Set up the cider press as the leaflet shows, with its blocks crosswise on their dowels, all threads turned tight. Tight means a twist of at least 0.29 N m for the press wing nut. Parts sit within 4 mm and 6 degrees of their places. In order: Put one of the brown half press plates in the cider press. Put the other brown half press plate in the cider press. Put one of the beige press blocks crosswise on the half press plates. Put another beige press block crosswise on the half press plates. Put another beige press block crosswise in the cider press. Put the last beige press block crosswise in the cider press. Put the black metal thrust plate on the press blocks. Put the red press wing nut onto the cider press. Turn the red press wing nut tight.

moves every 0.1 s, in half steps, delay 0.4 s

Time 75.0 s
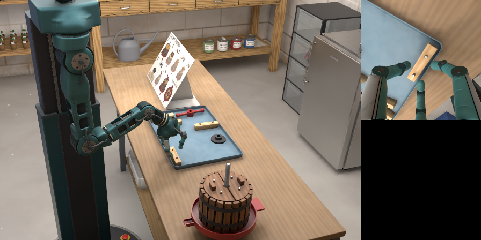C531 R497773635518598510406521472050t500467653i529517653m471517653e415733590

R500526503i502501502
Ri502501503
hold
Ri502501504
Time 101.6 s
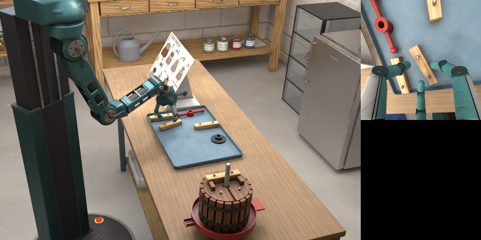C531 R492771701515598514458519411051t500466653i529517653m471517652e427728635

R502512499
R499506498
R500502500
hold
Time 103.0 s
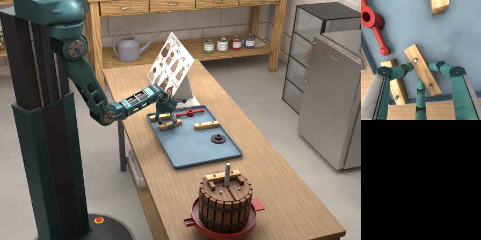C531 R492780702515598514458519411037t500474653i525514653m478513652e426728635

hold
Ri486492494
Ri486492494m507496497
Rt500504498i487492494m505497497
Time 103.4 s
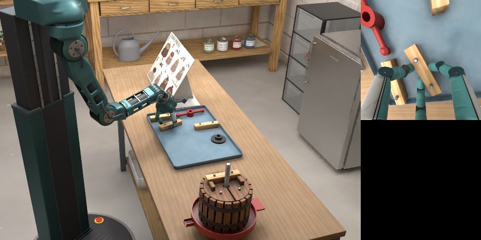C531 R492780702515598514458519411031t500478651i524514652m481511651e426728635

Rt500503499i487493495m505497498
Ri488493495m504498498
R500492500
R500476500
R500454497t500502498
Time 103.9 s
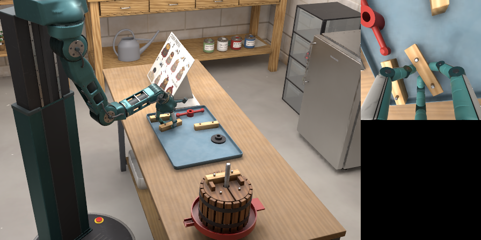C531 R492780702515598514458519411027t500481650i525514653m485509650e426728635

R502434490i489494495
R505426469503500497500t500502499
R510432438503502495500t500504499i486492494m506497497
R515442413505506490500t500505498m507496497
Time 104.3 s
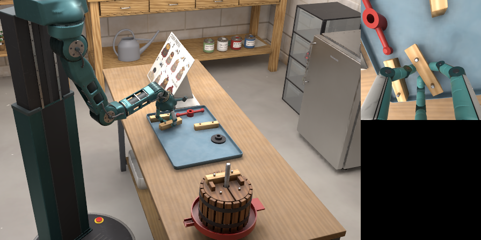C531 R492777702515598514458519411027t500481651i525514653m485509650e426728635

R518448405507508483500
R517452403509508479500i485492494
R517454403509508477500
R517454403507510478500
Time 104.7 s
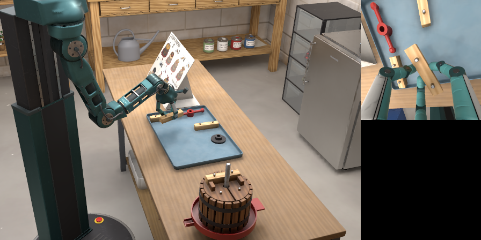C531 R493762693518597516458522412027t500481650i525514652m485509650e425729632

R518454405503512482500
R518454405498512486500
R519452406495512491500
R519452406493514495500
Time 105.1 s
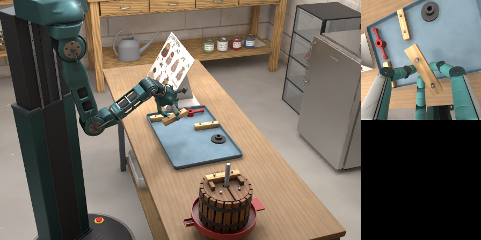C531 R497751672534592521457535417026t500482650i525514652m485509650e417732622

R519452406493514498500
R519452406492514499500
R521452405492514499500
R521452405492514499500
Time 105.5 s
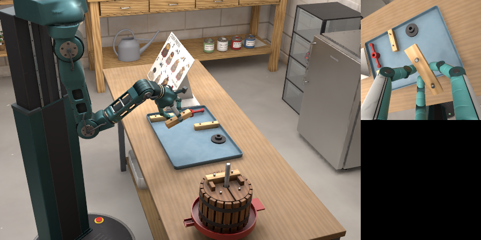C531 R501741652544588517453539420026t500482650i525514652m485509650e413733618

R519452406492514499500
R519452406493514501500
R518452405493514501500
R520450404493514501500
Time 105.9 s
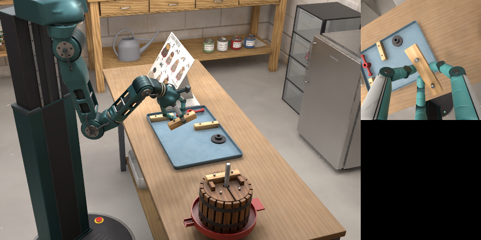C531 R505731632546588508446536424026t500482650i525514652m485509650e419732616

R521450405491514502500
R519452406491512502500
R519452406492512499500
R519452406492510499500
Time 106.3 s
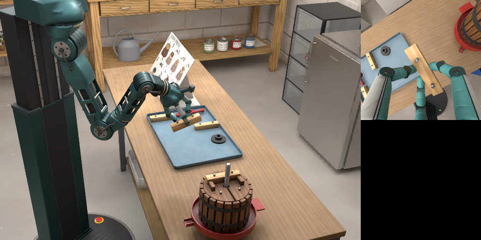C531 R509721611547588499439532428026t500482650i525514652m485509650e431729610

R519450406492510499500
R516454412492508497500
R514460424492506497500
R510470441493506498500
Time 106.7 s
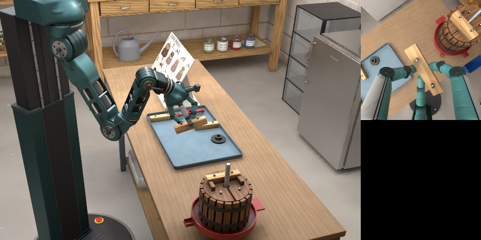C531 R513710591546588490432528432026t500482650i525514652m485509650e443722599

R507478459496504498500
R506488476
R502494490
hold
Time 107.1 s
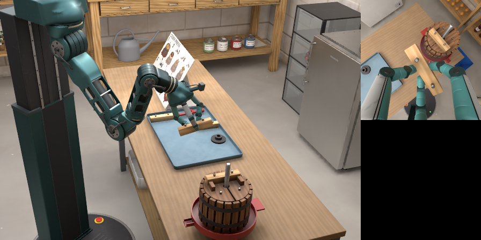C531 R516701573546587483429525434026t500482650i525514652m485509650e450714588

hold
hold
B505500499
B517500498
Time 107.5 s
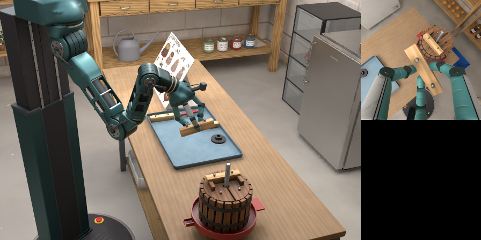C531 R517699568547586482429525434026t500482650i525514652m485509650e451712584

B531500495
B539500493
B537500492
B525500494
hold
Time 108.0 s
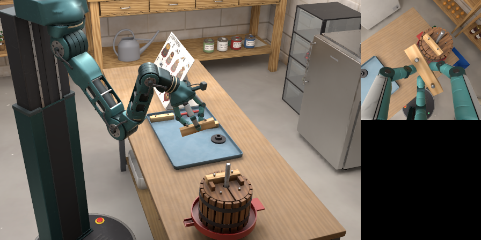C531 R518698568547586481429525434026t500482650i525514652m485509650e454712583

hold
hold
hold
hold
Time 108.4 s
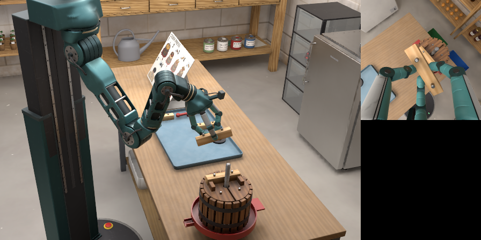C531 R532700555546587481427524436026t500482650i525514652m485509650e465712573

hold
hold
hold
R502498493501498504500
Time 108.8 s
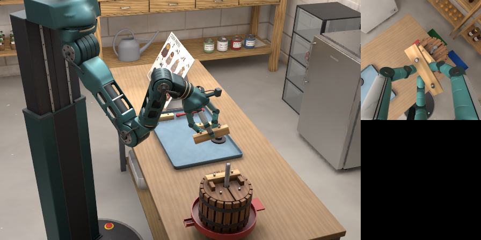C531 R529698557547586480428525436026t500482650i525514652m485509650e464712573

R516504476504496510500
R529510457506494516500
R535512443509492519500
R541512435511490522500
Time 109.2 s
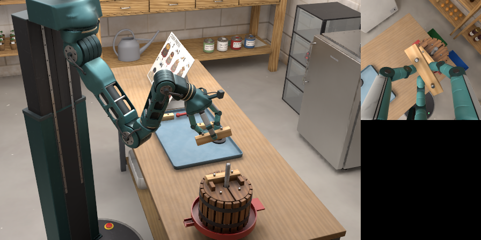C531 R530699556546586481428525436026t500482650i525514652m485509650e465712573

R543514431513488524500
R542518432513486521500
R540522436513486518500
R531540450510490512500
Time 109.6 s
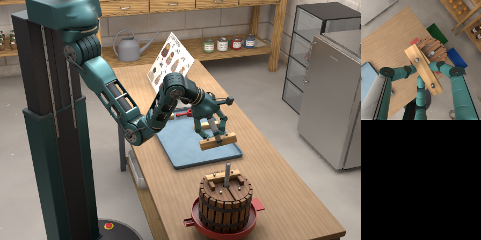C531 R535701548538592487428520433026t500482650i525514652m485509650e469705567

R519566470507494508500
R508580485
R503574495
R500562500
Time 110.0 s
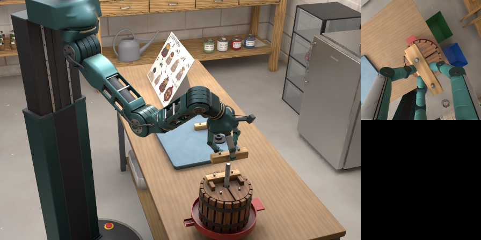C531 R543705534523597499432515428026t500482650i525514652m485509650e476688557

R500546500
R500532500500500500500
R500518500
R500508500
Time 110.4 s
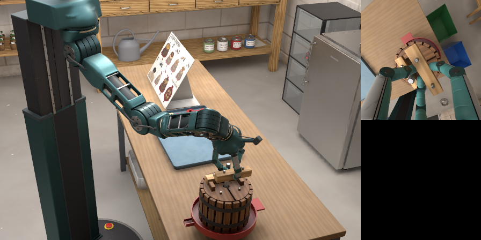C531 R546720530519598503433515427026t500482650i525514652m485509650e476687556

R500504500
hold
hold
hold
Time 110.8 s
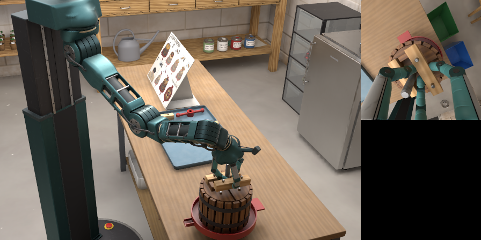C531 R546728530519598503433515427026t500482650i525514652m485509650e475690557

R498500501
R498504501
R497506503
R497508503
R498508501
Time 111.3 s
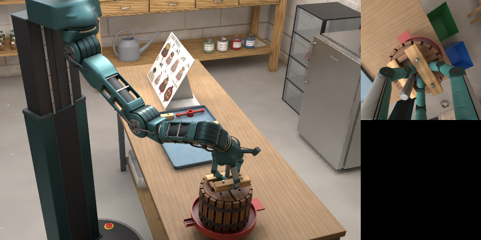C531 R546728530519598503433515427026t500482650i525514652m485509650e474690557

R498506501
R498506501
R498508501
R498510501
